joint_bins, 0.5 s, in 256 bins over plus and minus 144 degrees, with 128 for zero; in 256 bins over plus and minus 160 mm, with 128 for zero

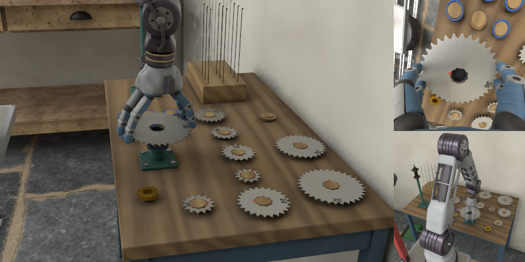R joints 2 25 127 9 31 -30, 727 4 85, -4 9 -100, 94 33 -1, 126, tips 19 -77 144, 18 77 144, -18 77 144, -18 -77 144. Torso joints 320. Base. Camera 599 -937 519, 20 88 -42, 98 -22 1

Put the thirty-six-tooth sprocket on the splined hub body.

128 128 128 129 128 127 248 128 128 128 128 128 128 128 128 128 128 128 128 128 128 128 128
